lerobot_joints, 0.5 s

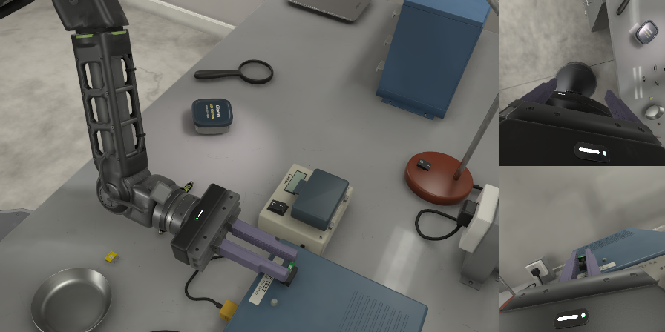R joints 7 48 -60 118 15 -69 -147, 397 -736 171, 47 -88 0, -87 -46 -18, 18. L joints -99 12 -56 106 -5 81 44, 320 -15 323, 0 0 -100, 0 -100 0, 110. Torso joints 595. Camera 111 -1012 756, 43 55 -72, 83 -55 6
{"right_j1.pos": 6.7, "right_j2.pos": 48.1, "right_j3.pos": -60.3, "right_j4.pos": 118.3, "right_j5.pos": 15.4, "right_j6.pos": -69.1, "right_j7.pos": -146.9, "right_grip.pos": 16, "left_j1.pos": -99.5, "left_j2.pos": 11.7, "left_j3.pos": -55.8, "left_j4.pos": 106.2, "left_j5.pos": -5.0, "left_j6.pos": 80.9, "left_j7.pos": 44.4, "left_grip.pos": 100, "t1.pos": 594.8}

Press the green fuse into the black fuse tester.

{"right_j1.pos": 4.9, "right_j2.pos": 52.4, "right_j3.pos": -63.7, "right_j4.pos": 117.9, "right_j5.pos": 16.5, "right_j6.pos": -67.9, "right_j7.pos": -148.7, "right_grip.pos": 0, "left_j1.pos": -99.4, "left_j2.pos": 11.9, "left_j3.pos": -55.8, "left_j4.pos": 106.2, "left_j5.pos": -4.9, "left_j6.pos": 80.8, "left_j7.pos": 44.3, "left_grip.pos": 100, "t1.pos": 595.1}
